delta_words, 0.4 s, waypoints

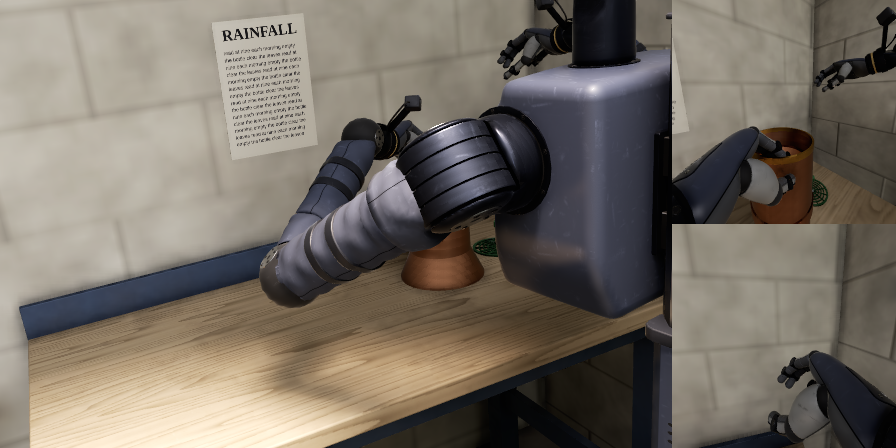R 359 163 1520, -67 65 37, 11 -40 91, 41, tips 15 19 124, 23 75 125, 6 75 125, -10 40 66, -22 39 59. L 157 297 1312, 66 68 32, 3 41 -91, 2, tips 16 -37 123, 24 -56 126, 7 -53 124, -10 -43 56, -22 -42 51. Base. Camera 1294, -4 30 95, 99 12 0

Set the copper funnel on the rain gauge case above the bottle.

R near 1 open 1t500500500i500500500m500500500r500500499l500500500 L down 1 tipaway 1 open 23t499510501i500489499m499486501r500503504l500501503 B500500500
